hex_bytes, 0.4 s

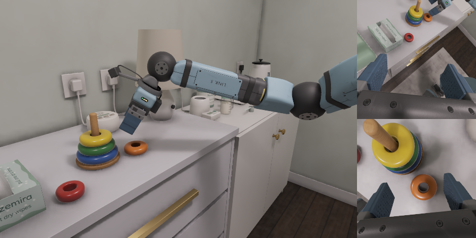R -133 226 605, -53 85 -4, -8 0 100, 88. L -230 32 164, 6 57 82, 99 -12 1, 94. Camera 1195, 0 34 94, 100 0 0

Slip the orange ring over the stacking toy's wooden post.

6D184D91391C801638112800800800800800800000
